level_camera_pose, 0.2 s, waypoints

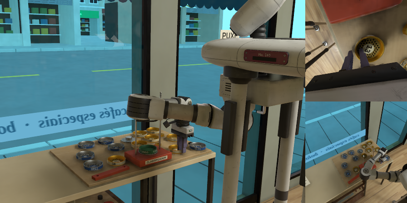R 146 548 1459, 0 100 0, -58 0 82, 20. Base. Camera 583, 0 21 98, 100 -1 0
R537637615500600500442500582020 B500500500

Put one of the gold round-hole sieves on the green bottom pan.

R537637615500600500441500581000
